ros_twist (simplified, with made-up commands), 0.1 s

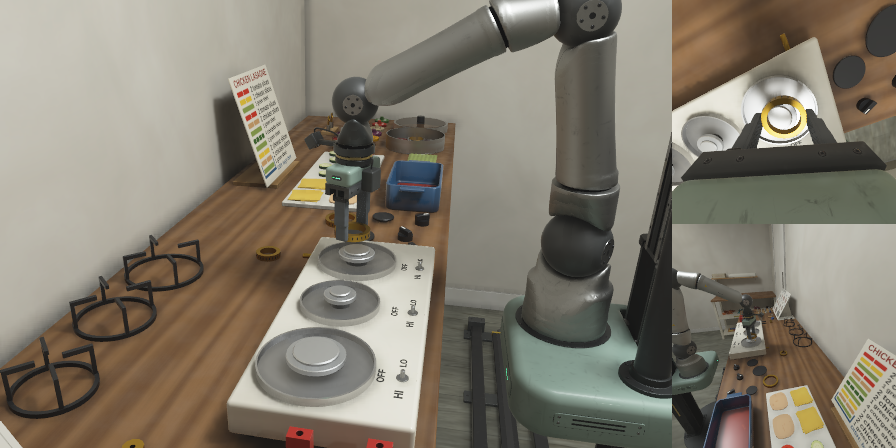R 428 42 122, 0 0 -100, -34 -94 0, 61. Base. Camera 277 986 518, 17 -91 -38, -98 -19 1

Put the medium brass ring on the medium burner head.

twist: {linear: {x: -0.022, y: 0.023, z: -0.046}, angular: {x: 0.00, y: 0.00, z: 0.00}}
gripper: {position: 0.048}
cmd_vel: {linear: {x: 0.000, y: 0.000}, angular: {z: 0.00}}
